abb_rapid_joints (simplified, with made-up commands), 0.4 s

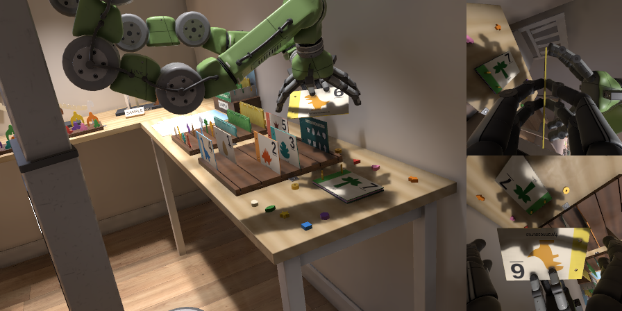R joints 18 -28 78 68 152 133 -14, 497 -241 192, 29 28 -92, -70 71 0, 126, tips 19 -94 133, 18 94 134, -18 94 134, -18 -94 134. L joints -19 46 26 7 102 -110 103, 538 -203 209, -38 -83 -40, -32 -28 91, 0, tips 18 7 146, 18 -5 146, -18 -6 146, -18 7 146. Torso joints 735. Base. Camera -174 -1024 454, 44 83 -34, 85 -51 -16
T_ROB_R: MoveAbsJ [18.3,-27.7,77.5,68.1,152.5,133.4,-13.9], v10, fine, tool0;
T_ROB_R: g_MoveTo 126.1;
T_ROB_R: Set_thumb [18.6,-93.8,133.2];
T_ROB_R: Set_index [18.4,94.0,133.5];
T_ROB_R: Set_middle [-18.4,94.3,133.7];
T_ROB_R: Set_ring [-18.4,-93.6,134.0];
T_ROB_L: MoveAbsJ [-19.0,45.8,25.7,7.0,101.8,-110.3,103.1], v10, fine, tool0;
T_ROB_L: g_MoveTo 0.0;
T_ROB_L: Set_thumb [18.4,6.8,146.5];
T_ROB_L: Set_index [18.4,-5.4,146.5];
T_ROB_L: Set_middle [-18.4,-5.9,145.8];
T_ROB_L: Set_ring [-18.4,6.7,145.7];
Set_torso [735.0];
Set_base [0.0,0.0,0.0];

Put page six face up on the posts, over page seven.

T_ROB_R: MoveAbsJ [17.8,-26.8,75.6,68.0,153.6,131.4,-12.5], v30, fine, tool0;
T_ROB_R: Set_thumb [18.6,-93.3,132.9];
T_ROB_R: Set_index [18.4,94.5,133.2];
T_ROB_R: Set_middle [-18.4,94.5,133.5];
T_ROB_R: Set_ring [-18.4,-93.8,133.8];
T_ROB_L: MoveAbsJ [-19.6,41.0,30.7,7.1,102.7,-108.6,104.3], v50, fine, tool0;
T_ROB_L: Set_thumb [18.4,-6.6,139.7];
T_ROB_L: Set_index [18.4,16.6,133.5];
T_ROB_L: Set_middle [-18.4,10.6,137.2];
T_ROB_L: Set_ring [-18.4,-9.9,137.2];
Set_base [-0.1,-0.1,0.0];
